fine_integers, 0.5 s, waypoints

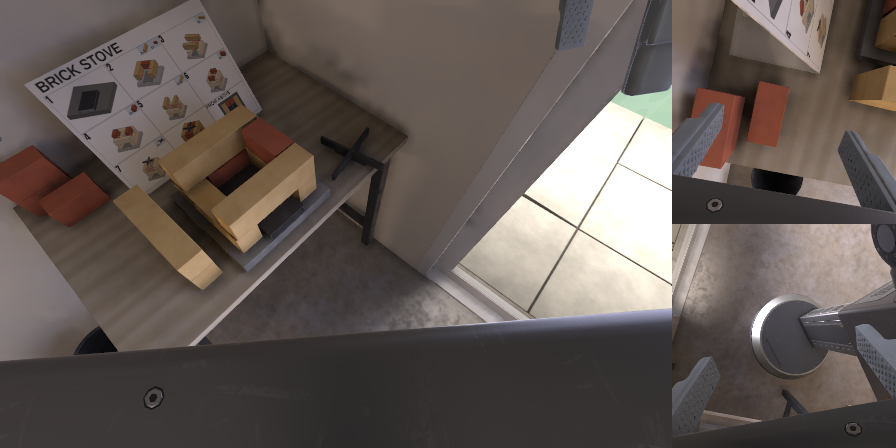R 320 -214 1256, -41 -21 -89, -90 25 35, 110. L 570 581 1000, 26 -26 -93, -72 -70 0, 93. Base. Camera 115 -5 1396, 47 -4 -88, -8 -100 0
32030,-21393,125649,16842,-20807,-1351,11000,56980,58121,99956,27234,-11471,5137,9284,0,0,0

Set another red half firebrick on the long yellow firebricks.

31986,-21384,124595,16841,-20791,-1372,11000,56894,58147,98929,27238,-11473,5144,9284,-122,1,1
